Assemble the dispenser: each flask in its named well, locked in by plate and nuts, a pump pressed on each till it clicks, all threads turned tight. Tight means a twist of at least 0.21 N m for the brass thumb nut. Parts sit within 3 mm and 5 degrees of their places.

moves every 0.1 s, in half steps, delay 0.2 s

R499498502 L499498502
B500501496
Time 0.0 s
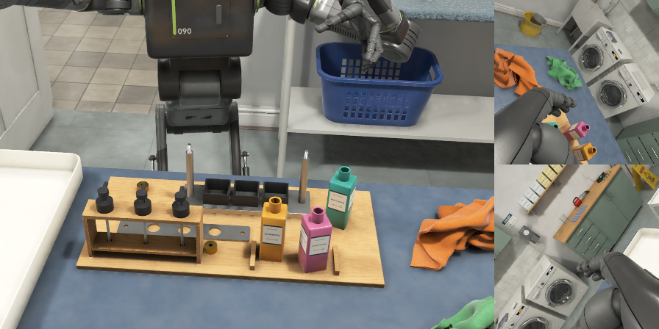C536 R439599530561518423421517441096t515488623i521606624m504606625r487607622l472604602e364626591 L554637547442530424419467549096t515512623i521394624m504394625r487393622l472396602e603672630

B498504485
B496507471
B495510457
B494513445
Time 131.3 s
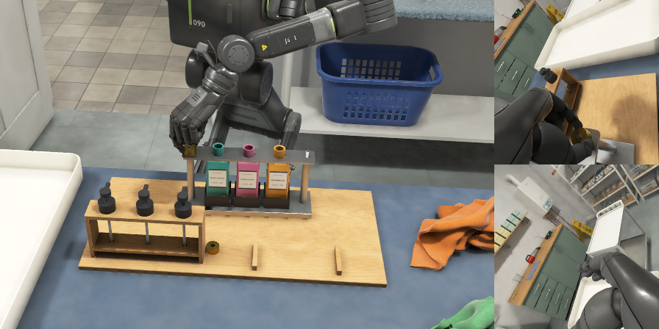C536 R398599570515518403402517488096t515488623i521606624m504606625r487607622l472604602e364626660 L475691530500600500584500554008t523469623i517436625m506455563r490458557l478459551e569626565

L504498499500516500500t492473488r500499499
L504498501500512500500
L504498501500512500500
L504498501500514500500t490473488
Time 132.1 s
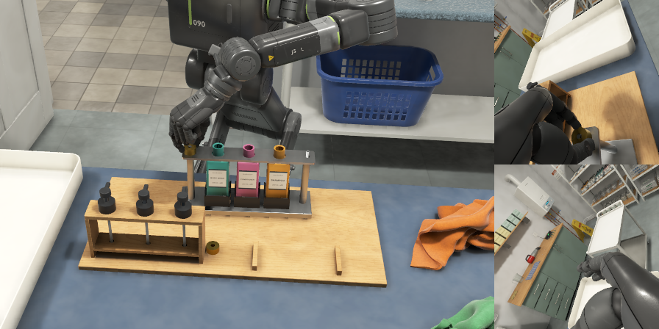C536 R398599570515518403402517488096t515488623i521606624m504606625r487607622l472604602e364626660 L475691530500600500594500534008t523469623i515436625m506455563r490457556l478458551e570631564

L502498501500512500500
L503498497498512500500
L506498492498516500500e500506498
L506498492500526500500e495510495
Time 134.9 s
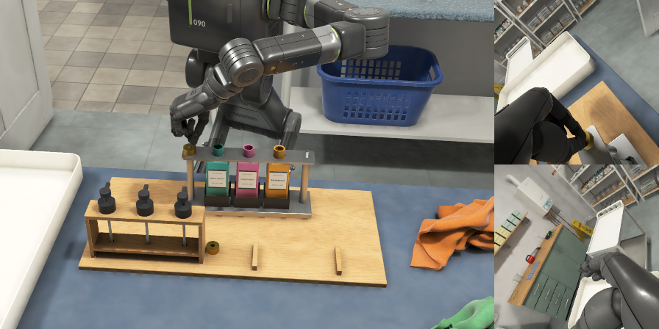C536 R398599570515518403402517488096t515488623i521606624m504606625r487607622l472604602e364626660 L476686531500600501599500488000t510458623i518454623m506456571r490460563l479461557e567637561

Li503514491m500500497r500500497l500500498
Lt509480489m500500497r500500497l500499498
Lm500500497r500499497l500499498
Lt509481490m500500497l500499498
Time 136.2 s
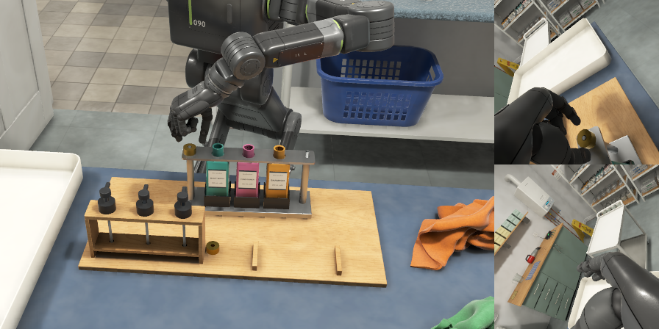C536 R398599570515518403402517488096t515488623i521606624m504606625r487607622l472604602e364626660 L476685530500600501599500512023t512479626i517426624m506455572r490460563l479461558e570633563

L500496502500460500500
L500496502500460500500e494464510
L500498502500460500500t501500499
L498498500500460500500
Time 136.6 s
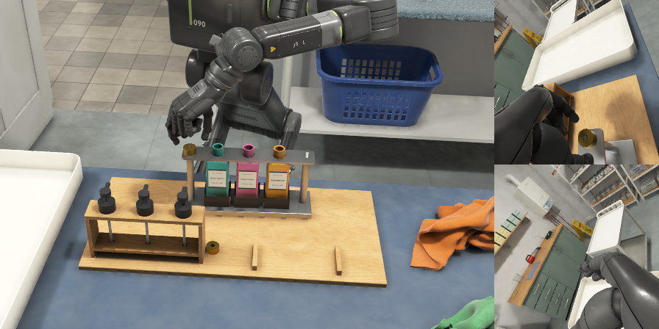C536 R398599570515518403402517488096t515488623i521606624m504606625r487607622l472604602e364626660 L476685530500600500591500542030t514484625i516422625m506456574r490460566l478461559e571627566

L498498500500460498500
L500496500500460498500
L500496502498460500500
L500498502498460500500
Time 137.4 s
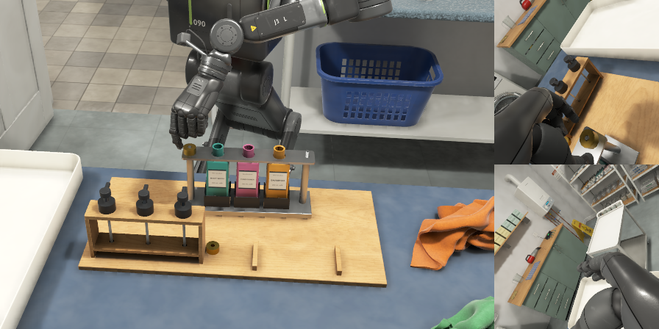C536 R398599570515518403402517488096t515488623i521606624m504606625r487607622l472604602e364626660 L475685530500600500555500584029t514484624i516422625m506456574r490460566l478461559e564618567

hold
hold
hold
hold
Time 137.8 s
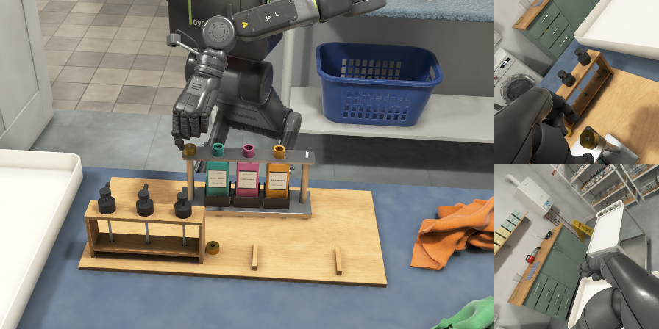C536 R398599570515518403402517488096t515488623i521606624m504606625r487607622l472604602e364626660 L475685529500600500545500589029t514484624i516422625m506456574r490460566l478461559e562617567

hold
hold
L503496503
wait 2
L500498502
hold
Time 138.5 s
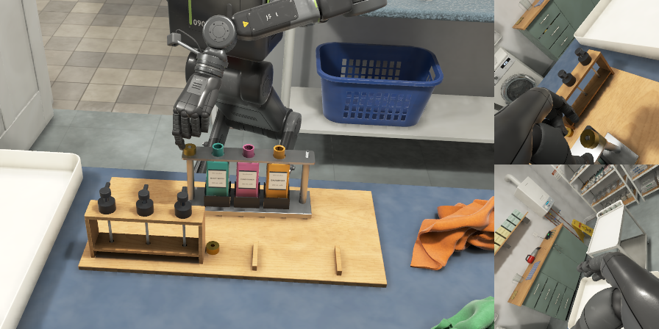C536 R398599570515518403402517488096t515488623i521606624m504606625r487607622l472604602e364626660 L475685530500600500545500589029t514484624i516422625m506456574r490460566l478461559e562617567

L500504502
L500510502
L500516502
L500518502
L500518502
L500516502
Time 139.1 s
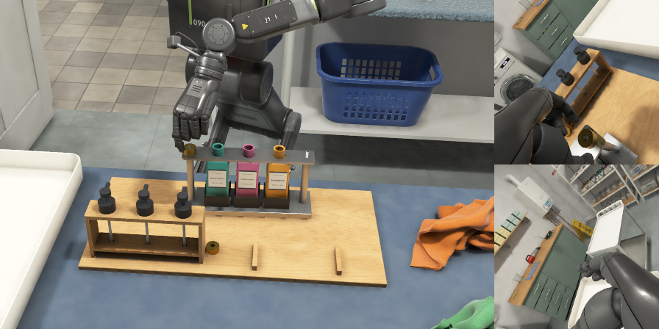C536 R398599570515518403402517488096t515488623i521606624m504606625r487607622l472604602e364626660 L475687529500600500545500589029t514484624i516422625m506456574r490460566l478461559e562617566

L500510502
hold
hold
L502498501
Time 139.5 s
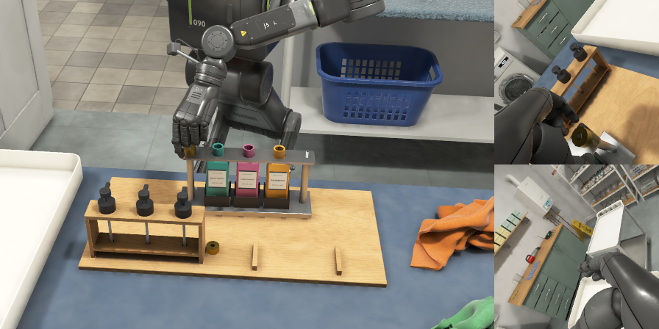C536 R398599570515518403402517488096t515488623i521606624m504606625r487607622l472604602e364626660 L475691530500600500545500589029t514484624i516422625m506456574r490460566l478461559e561619565

hold
Lt500496500i499503500
L502498501i499504500
Lt501496500i500504500
L502498501t501495500i501505500r500499500
Lt500501500i500500501
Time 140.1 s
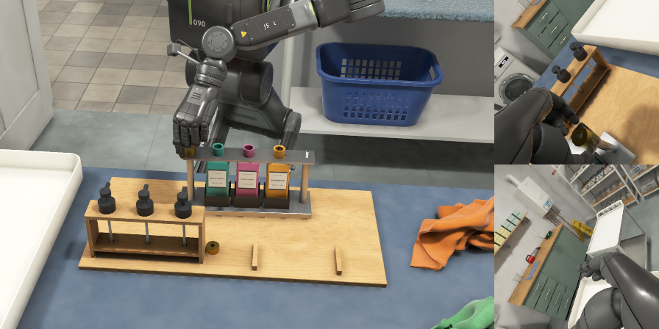C536 R398599570515518403402517488096t515488623i521606624m504606625r487607622l472604602e364626660 L475691529500600500545500589025t515480624i515425625m506456574r490460566l478461559e561619565

Lt500495499i500505499
Lt500501500i499500500
Li500502500
Lt500497501i500503501
Li500505500
Li500506500
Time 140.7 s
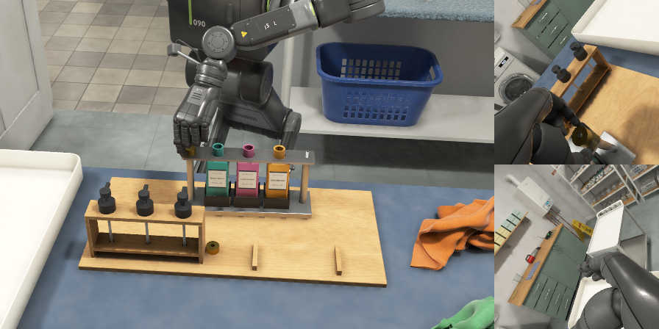C536 R398599570515518403402517488096t515488623i521606624m504606625r487607622l472604602e364626660 L475691529500600500545500589021t515478624i515428625m506457574r490460566l478461559e561619565

Lt500495500i500506500
Lt500494500i500501500
Lt500497500
Lt501490497i502512497m500500499r500500499
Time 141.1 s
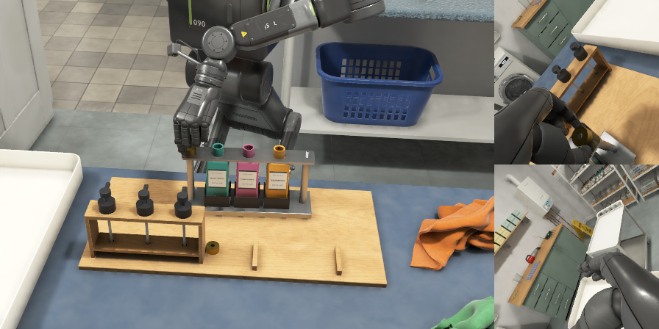C536 R398599570515518403402517488096t515488623i521606624m504606625r487607622l472604602e364626660 L475691529500600500545500589014t515473625i515433626m506457574r490460566l478461559e561619565

L500498502t502478492i504525491m500500497r500500497l501499498
Lt503468486i506535484
Lt503468486m500500497r500500497l501500497
Lt502468486m500500497r500500497l500500498
Li506533485m500500497l500500498
L500496502498510500500m500500497r499500497l500500498
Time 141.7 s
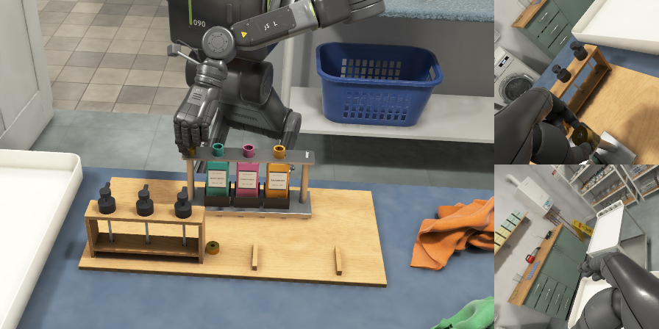C536 R398599570515518403402517488096t515488623i521606624m504606625r487607622l472604602e364626660 L475691529500600500545500589010t517471624i515435625m506456571r491460563l479460557e561619565

L500496502498524500500
L500496502500534500500m500500497r500500497l500499498
L499496502500536500500e519508503
L499496504500536500500t499468487m500500497r500499498l500499498
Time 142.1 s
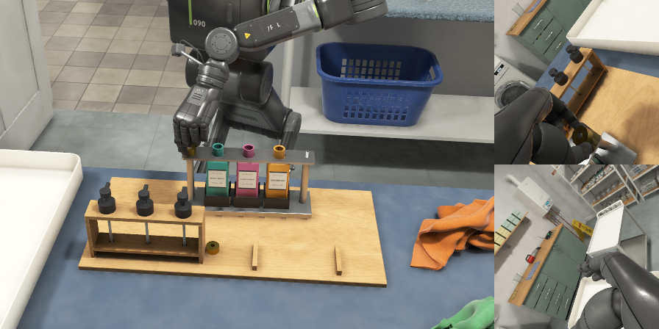C536 R398599570515518403402517488096t515488623i521606624m504606625r487607622l472604602e364626660 L475691529500600499554500584010t518471624i515435625m507456567r490460560l479460554e563620565

L499496504500536500500
L502496501500536500500
L502496501500536502500m500499498r500499499l500499498
L502498501500534502500
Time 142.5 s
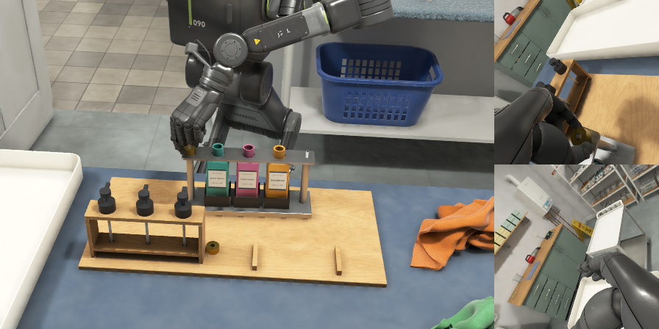C536 R398599570515518403402517488096t515488623i521606624m504606625r487607622l472604602e364626660 L475691530500600500573500568010t518471624i515436625m507456564r490459557l478459552e566622566

L502496501500534500500e510516498
L500496502500536500500t496469487r499499499
L500498502500536500500
L500498502500530500500
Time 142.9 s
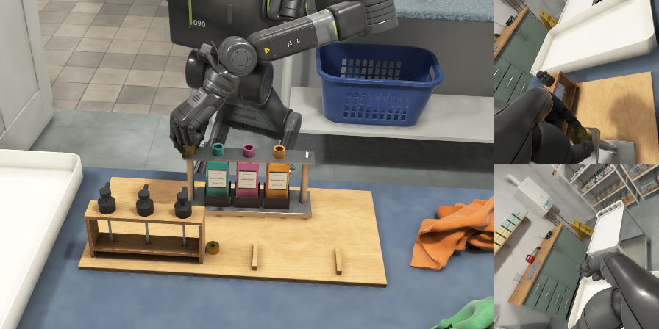C536 R398599570515518403402517488096t515488623i521606624m504606625r487607622l472604602e364626660 L475691529500600500587500549009t521470624i515436625m507455563r490458556l478458551e569626565

L503498503500522500500
L501498504500516500500t492470487i506533485r500499500
L501498504500512500500
L501498504500512500500
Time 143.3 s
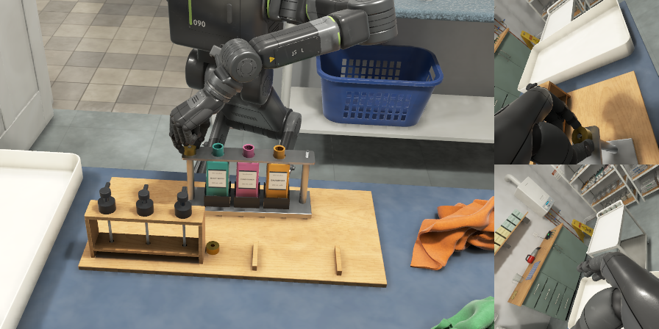C536 R398599570515518403402517488096t515488623i521606624m504606625r487607622l472604602e364626660 L475691529499600500595501532009t522469624i515436625m507455562r489457556l478458551e570630564

L501498504500514500500
L501498504500514500500t490471487i507534484
L502498500500512498500
L504496493500512500500e498502499
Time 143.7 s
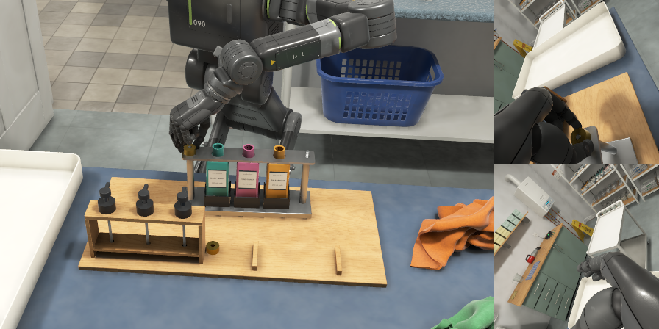C536 R398599570515518403402517488096t515488623i521606624m504606625r487607622l472604602e364626660 L475691530499600500597501524007t518468624i516438625m507455562r490457556l478458551e570632563

L506496490500512500500
L506496490498512500500
L504498493498512500500
L504498493498518500500
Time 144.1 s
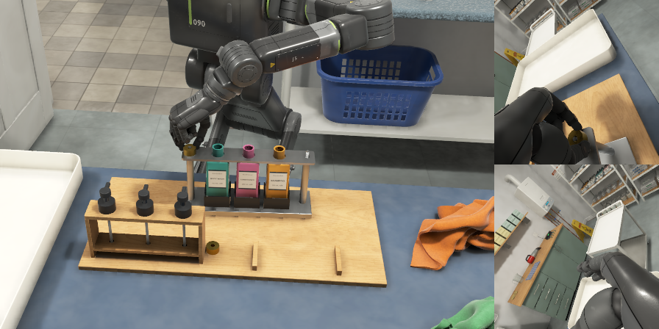C536 R398599570515518403402517488096t515488623i521606624m504606625r487607622l472604602e364626660 L475691531500600501599500516006t517468624i515438625m507455562r490457556l478458551e569633563

L504498493500526500500
L504498491500532500500
L504498491500536500500
L502496491498536500500t504476489i503516492
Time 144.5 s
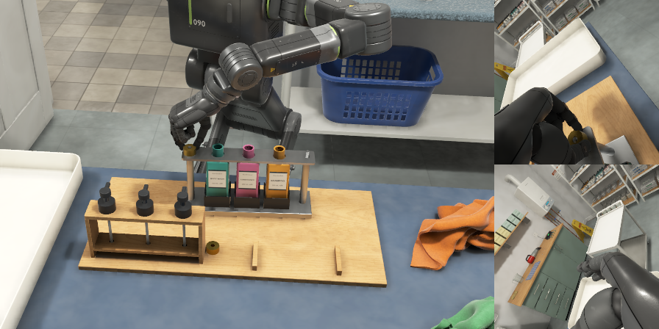C536 R398599570515518403402517488096t515488623i521606624m504606625r487607622l472604602e364626660 L475691531500600501600500501002t516466623i516443624m507455562r490457556l478458551e568636562

L499496494498534500500
L497498495498532500500t501507503i498487506m499501512r500503510l501503509e477506489
Li498489506
Li498490506
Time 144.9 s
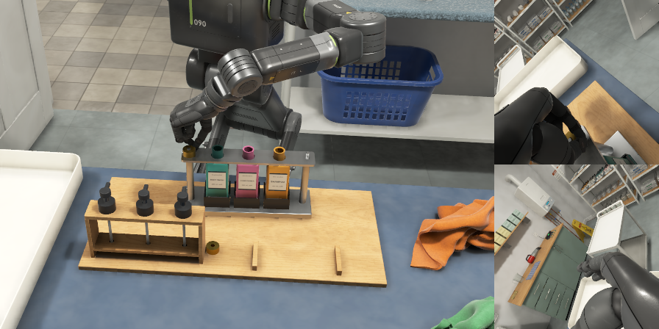C536 R399599570515518403402517488096t515488623i521606624m504606625r487607622l472604602e364626660 L476691531500600501597500476000t516461622i519456619m507455563r490457556l478458551e565640560

L496500493500500500500i498494504
Li499496503
Lt500494499i499498501
L500500498500500500500t501481494i501508496m501500498r500500498l500499498
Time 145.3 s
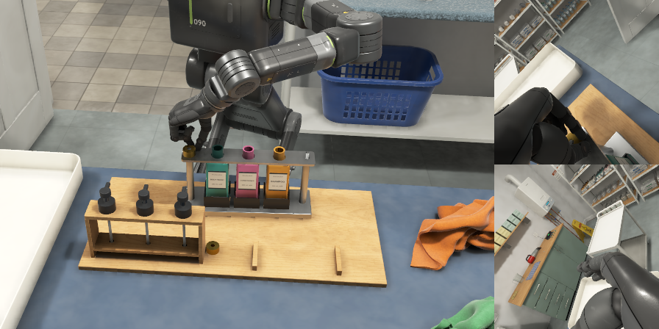C536 R399599570515518403402517488096t515488623i521606624m504606625r487607622l472604602e364626660 L476690531500600501596501471000t516468624i518453623m506456574r490460566l479461559e563640559

Lt503469488i504519489m501500497r500500497l501500497
Lt503468485i505523485l501500497
Lm500500497r500500497l501499497
Lm500500497r500500497l501499498
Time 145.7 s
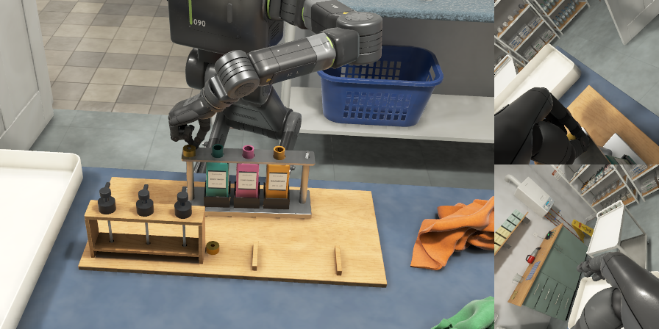C536 R398599570515518403402517488096t515488623i521606624m504606625r487607622l472604602e364626660 L476691532500600502595501470000t518461623i518455622m507456572r490460563l479461557e564640559

Lm500500497l500500498
L498492492t497502501i498492503m500500504r500500505l500501504
L498486492t498495499i499496501r500500505
L498478492t499483494i501508496m500500502r500499502l500500502
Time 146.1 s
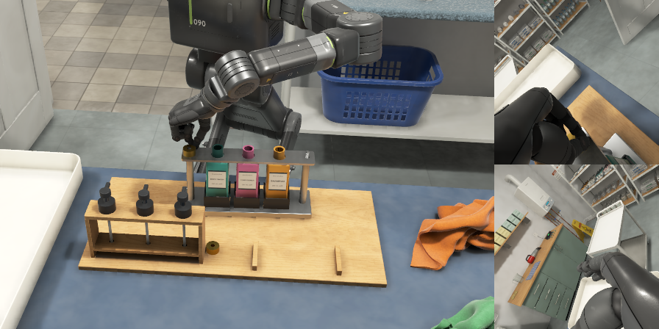C536 R398599570515518403402517488096t515488623i521606624m504606625r487607622l472604602e364626660 L476690532500600502595501470000t518461623i518455622m507456569r490460562l479461555e564640560

L498474492t501472487i504520488m500500497r500500497l500499498
L497474495t501470484i505524485r500500497l501500497
L499478494t502471485m500500497r500500497l501499498
L500488500m500500497r500500497l501499498
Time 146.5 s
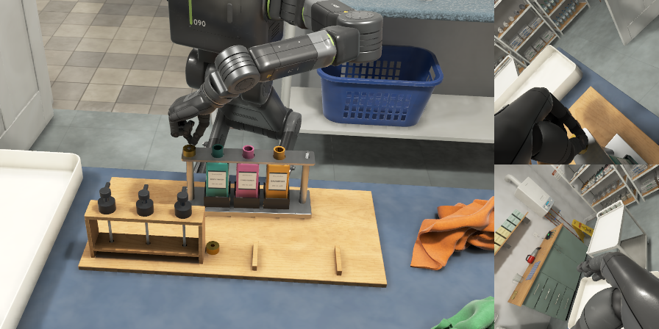C536 R398599570515518403402517488096t515488623i521606624m504606625r487607622l472604602e364626660 L476687531500600501595501470000t518459623i517452623m507456571r490460563l479460557e563639560

Lm500500497l500500498
Li505526485m500500497r500500497l500500498
Lt503470484m500500497r500499497l500500498
Lm500500497l500499498
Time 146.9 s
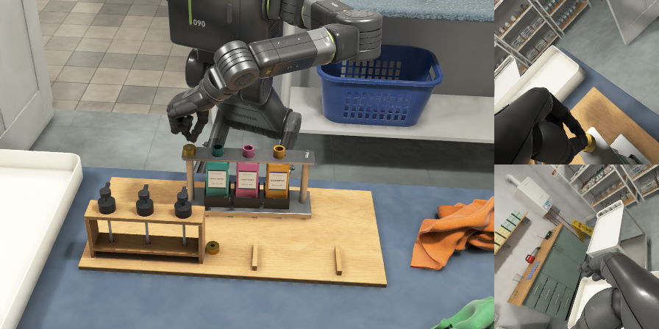C536 R398599570515518403402517488096t515488623i521606624m504606625r487607622l472604602e364626660 L475685530500600501596501470000t516459624i517451624m507456567r490460560l479460554e563638560

L500498502500498500500t503472485i505526485
L500498502500492500500t502486492i503512493m500500502r500500501l500500501
L500498502500486500500t499510499i499487500m500500506r500500504l500500503
L500498502500476500500t499526501i497471502m500500509r500501508l501503505
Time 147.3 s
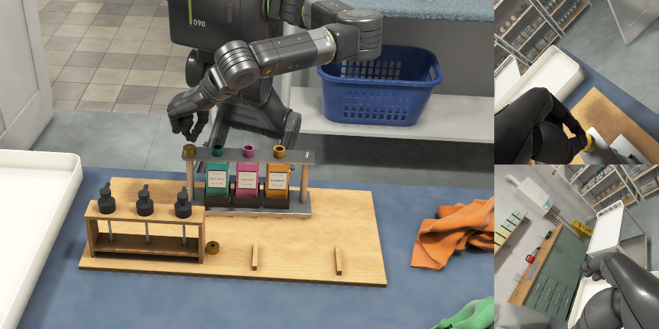C536 R398599570515518403402517488096t515488623i521606624m504606625r487607622l472604602e364626660 L475685530500600501596501471000t516459623i518451624m507456564r490459558l478459552e563638560

L502498500500466500500t498528502i492469503l501501506
L502496500498460500500t499519501i496481501m500500505
L500496500498460500500t500507500i498494499l500500502
L500498502500460500500t500501500l500500501e516474513
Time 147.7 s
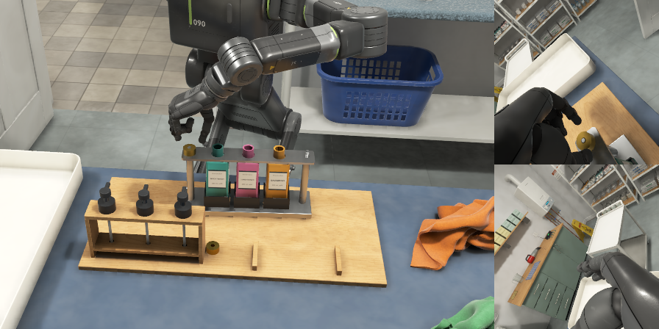C536 R398599570515518403402517488096t515488623i521606624m504606625r487607622l472604602e364626660 L475685530500600501600500494030t514484624i517422626m507456573r490460565l479461559e568636562

L500498500500460500500i499500500
L500496500500458500500i499501500
L500496500500458500500t500499500
L500496502498460500500
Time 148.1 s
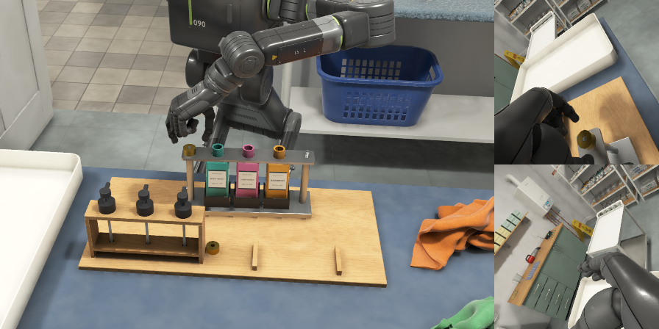C536 R398599570515518403402517488096t515488623i521606624m504606625r487607622l472604602e364626660 L475685530500600501598500519032t515485624i516421626m507457575r490460566l479461560e570632563

L500498502498460500500i500501500e496468509
L500498502500458500500t500499501
L500496500500458500500
L500498500500458500500
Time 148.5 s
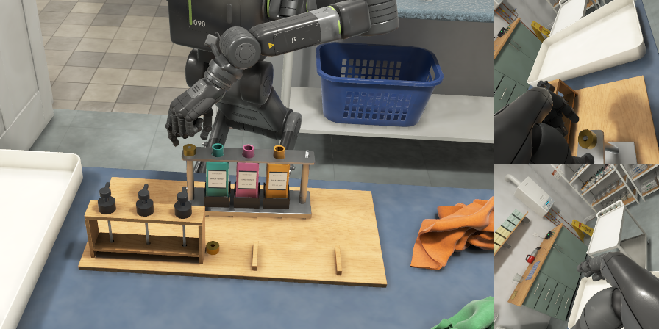C536 R398599570515518403402517488096t515488623i521606624m504606625r487607622l472604602e364626660 L475685530499600500589500546030t515485624i515422625m507457575r490460566l479461560e570626565

L500498500500460498500e481466507
L500498500500460498500
L500496502500460500500
L502496501500458500500
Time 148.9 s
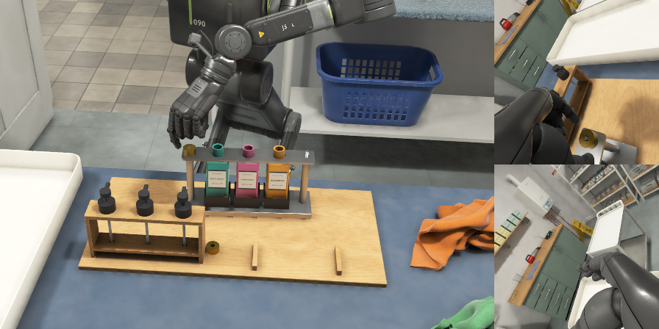C536 R398599570515518403402517488096t515488623i521606624m504606625r487607622l472604602e364626660 L475685529500600500572500569029t515484625i515423625m507457575r490460566l479461560e568620567

L502496500500462500500
L500498500498470500500
L500498502500480500500
hold
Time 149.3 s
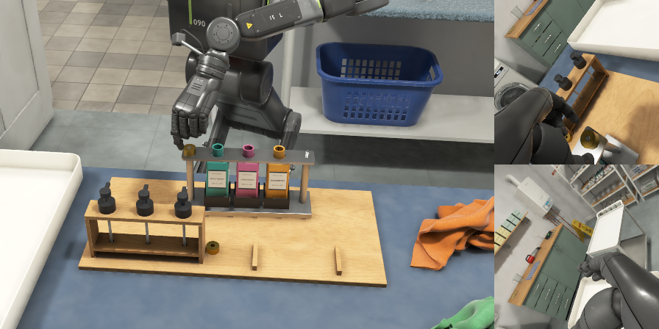C536 R398599570515518403402517488096t515488623i521606624m504606625r487607622l472604602e364626660 L475685529500600500549500587029t515484625i515423625m507457575r490460566l479461560e562616567

hold
hold
L500506502
L500514502
L500520502e504520491
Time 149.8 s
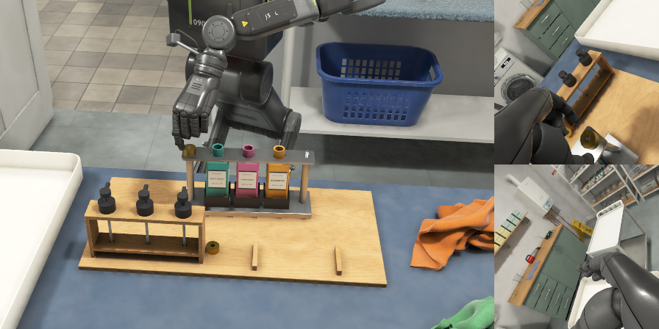C536 R398599570515518403402517488096t515488623i521606624m504606625r487607622l472604602e364626660 L475685529500600500545500589029t515484625i515423625m507457575r490460566l479461560e561615567

L502518501e503526489
L503518503
L502514501
L500508502
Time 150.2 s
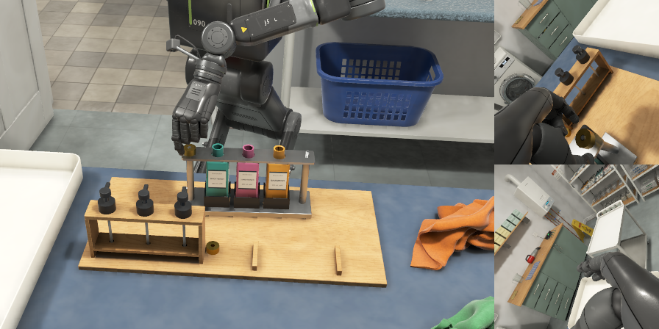C536 R398599570515518403402517488096t515488623i521606624m504606625r487607622l472604602e364626660 L475689529500600500545500589029t515484625i515423625m507457575r490460566l479461560e562619565

hold
hold
hold
Lt500495500i500505500
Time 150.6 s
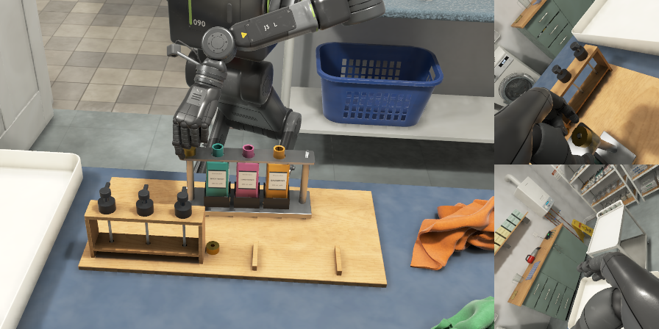C536 R398599570515518403402517488096t515488623i521606624m504606625r487607622l472604602e364626660 L475691529500600500545500589029t515484625i515423625m507457575r490460566l479461560e561620565

L501496504
Lt500495500i500505500
Lt500495500i500505500
Lt500495500i500505500
Lt500495500i500505500
